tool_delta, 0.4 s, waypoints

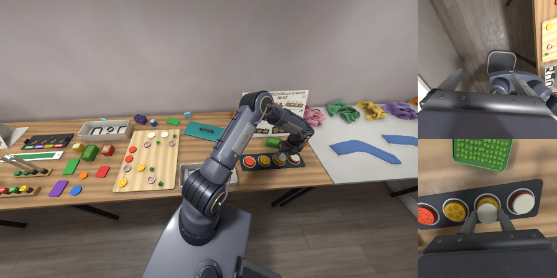R 429 700 423, 0 100 0, 100 0 2, 48. L -434 274 -207, 0 100 0, 34 0 94, 110. Base. Head -70 52. Camera 1523, 0 79 62, 100 0 0

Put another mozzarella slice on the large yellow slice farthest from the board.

R500500524500500500499 L500500500500500500500 B500500500 E501500
